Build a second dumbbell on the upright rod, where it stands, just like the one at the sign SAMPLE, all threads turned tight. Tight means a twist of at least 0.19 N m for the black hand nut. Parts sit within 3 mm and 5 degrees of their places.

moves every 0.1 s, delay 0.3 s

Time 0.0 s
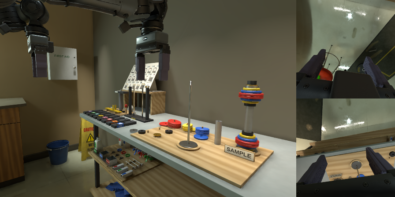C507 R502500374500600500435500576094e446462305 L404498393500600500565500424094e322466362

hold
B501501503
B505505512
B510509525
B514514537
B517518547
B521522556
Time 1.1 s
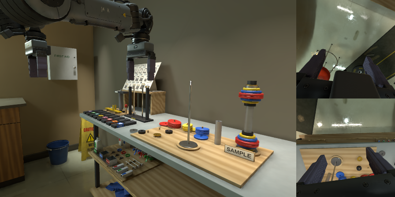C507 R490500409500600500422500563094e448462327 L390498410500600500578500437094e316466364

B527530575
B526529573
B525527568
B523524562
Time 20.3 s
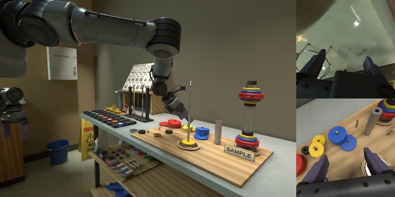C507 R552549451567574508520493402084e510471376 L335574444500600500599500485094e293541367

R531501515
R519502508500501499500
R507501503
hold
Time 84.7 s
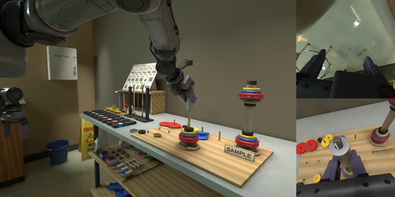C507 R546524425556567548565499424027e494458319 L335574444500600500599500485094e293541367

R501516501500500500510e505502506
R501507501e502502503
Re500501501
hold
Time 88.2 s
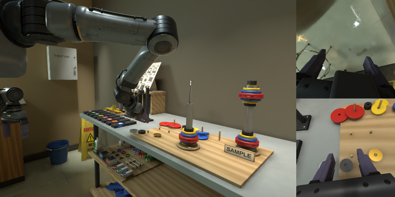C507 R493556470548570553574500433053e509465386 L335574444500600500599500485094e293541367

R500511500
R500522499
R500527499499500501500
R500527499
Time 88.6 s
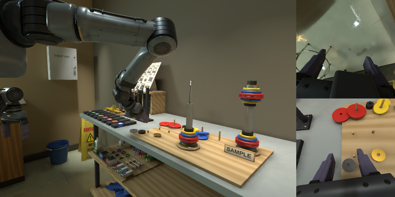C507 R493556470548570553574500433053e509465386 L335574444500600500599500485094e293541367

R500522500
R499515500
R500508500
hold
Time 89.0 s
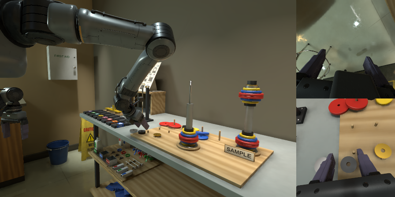C507 R493567470547571552574500433053e508468389 L335574444500600500599500485094e293541367

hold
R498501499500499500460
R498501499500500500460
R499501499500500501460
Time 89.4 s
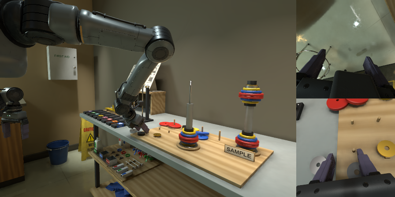C507 R494571470547571552574500433054e508470391 L335574444500600500599500485094e293541367

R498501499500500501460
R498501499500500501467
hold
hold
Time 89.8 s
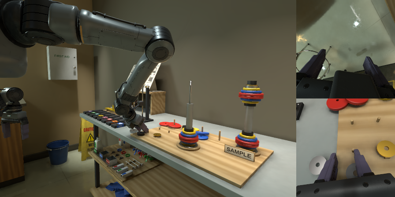C507 R494571470547571552575499433033e508470391 L335574444500600500599500485094e293541367

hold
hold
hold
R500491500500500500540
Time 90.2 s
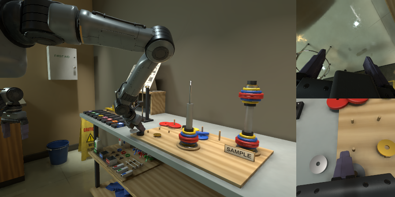C507 R493571470547571552575500433000e508470391 L335574444500600500599500485094e293541367

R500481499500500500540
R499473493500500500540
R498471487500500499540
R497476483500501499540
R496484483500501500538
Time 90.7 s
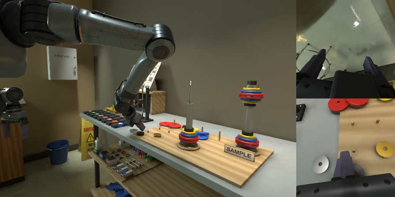C507 R493567470547571553575500433000e509469389 L335574444500600500599500485094e293541367

R498492490
hold
hold
hold
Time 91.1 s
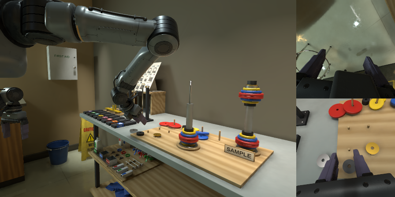C507 R492556462547571552574500433052e510466379 L335574444500600500599500485094e293541367

R499511500
R499522500
R499527501
R499526501501499500500
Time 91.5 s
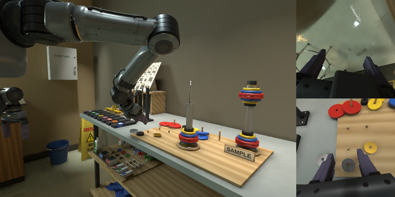C507 R492556462547571552574500433054e510466379 L335574444500600500599500485094e293541367

R499522500
R500516499500500500500
R500508500
hold
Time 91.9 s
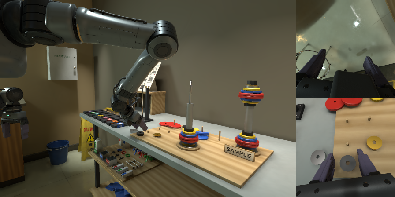C507 R491567463547571553574500433054e510469383 L335574444500600500599500485094e293541367

hold
R500500500500500500460
R500500500500500500460
R500500500500500500460
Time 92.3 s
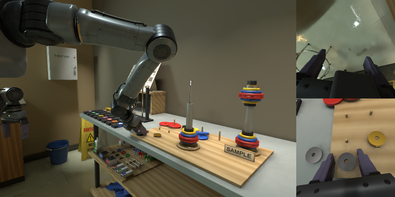C507 R491571463547571553574500433054e509470385 L335574444500600500599500485094e293541367

R500500500500500500460
R499500500500500500461
hold
hold
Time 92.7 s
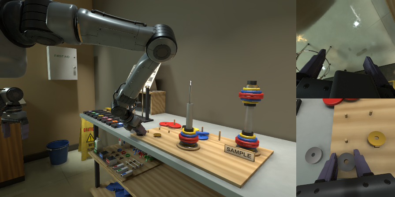C507 R492571463547571553574500433038e509470385 L335574444500600500599500485094e293541367

R500500500
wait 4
R501486499
R502470498
R509459494
R514453490500501500500
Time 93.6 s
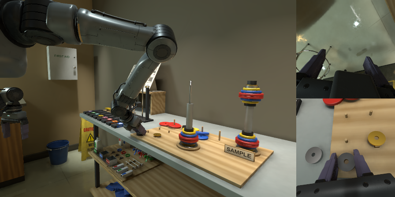C507 R491571463548571553574500433038e509470385 L335574444500600500599500485094e293541367

R518452487500502500500
R522454484500502500500
R524455483500503500500
R524455482500503500500
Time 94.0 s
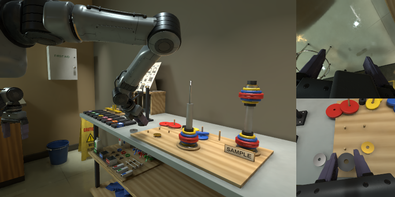C507 R495554460547571553574500433038e511465372 L335574444500600500599500485094e293541367

R525455481500503499500
R526456481500503499500
R526457481500503500500
R527458480499503500500e492505474
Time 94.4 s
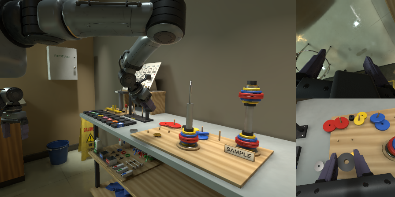C507 R504534452549571551572501430038e510462354 L335574444500600500599500485094e293541367

R529459480499503500500e492503477
R531461480500503500500e491494477
R533464479500503500500e490485476
R536467478e487481474 Le499501501
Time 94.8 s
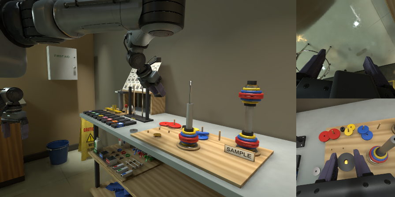C507 R516515443551571549569500428038e506463341 L335574444500600500599500485094e293541367

R541475478501502500500e486483475
R542484478e488495480
R537492483
R528501487500500499500
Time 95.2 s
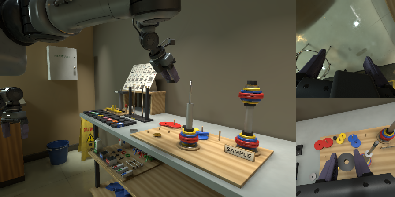C507 R530499434552571546566500425038e501457330 L335574444500600500599500485094e293540367

R515503493
hold
hold
hold
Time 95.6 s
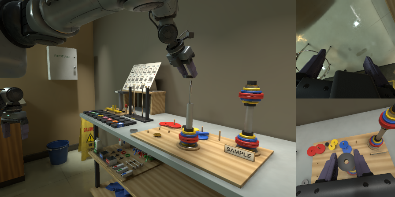C507 R546495426553571546565500424038e497456323 L335574444500600500599500485094e293542367

R500501501
R500503502500500501500
R500505501
R500508500
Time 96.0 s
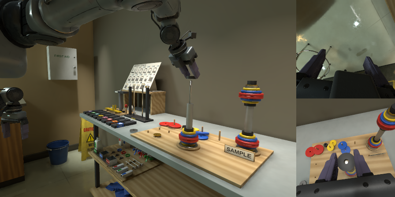C507 R548496426554571546565500424038e496456322 L335574444500600500599500485094e293542367

R500516500
R499523500
R499532500e498506496
R500538500
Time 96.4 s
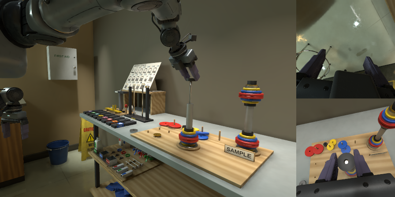C507 R548499426553571546565501424038e497456322 L335574444500600500599500485094e293542367

R500536500
R500530499
R500521499
R500514499500500500514
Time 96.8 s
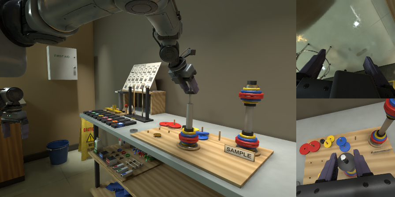C507 R547514426553571546565500424038e496457321 L335574444500600500599500485094e293541367

R500507500
hold
hold
hold
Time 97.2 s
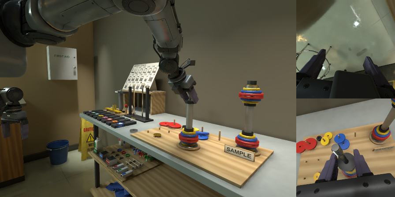C507 R548522426553571546565500424038e496457321 L335574444500600500599500485094e293541367

hold
hold
hold
R501488501e500502500
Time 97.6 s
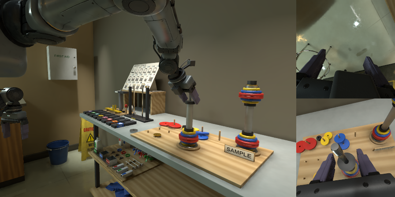C507 R547522426553571546565500424052e496457321 L335574444500600500599500485094e293541367

R504474503500500500518e502502502
R509464508500499499500e506499507
R512460516500499498500e510498515
R512467526500499497500e514499524
R511478535500498496500e518499531
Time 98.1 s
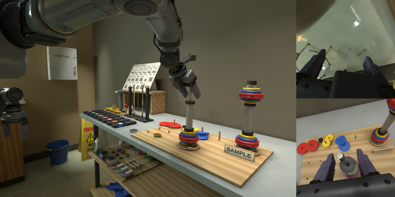C507 R549515427553571546565500424052e496458322 L335574444500600500599500485094e293542367

R506495542500498496500e519500536
R501510544500498496500e515501536
R498522542500498495500
R497529538500498494500
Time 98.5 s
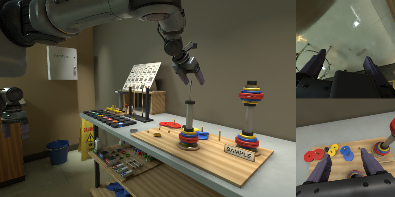C507 R554502440555568548567497426070e502457331 L335574444500600500599500485094e293541367

R498533534501497494500
R499537531501497495500
R500540527500497495500
R501541525500497495500
